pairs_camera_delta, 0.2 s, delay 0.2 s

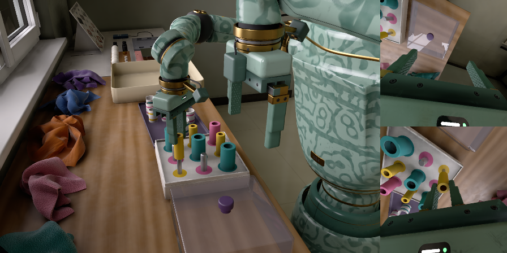R -31 23 803, 3 88 48, -55 41 -73, 24. L 98 -8 527, 2 88 47, 34 44 -83, 110. Base. Camera 552, -2 -88 -47

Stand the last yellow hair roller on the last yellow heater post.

R: position x=+1 y=+29 z=+16 rotation rx=-0.1 ry=+0.0 rz=+0.1 grip=-6 | L: position x=+0 y=+0 z=+0 | base forward=+0 left=+0 turn_left=+0.0
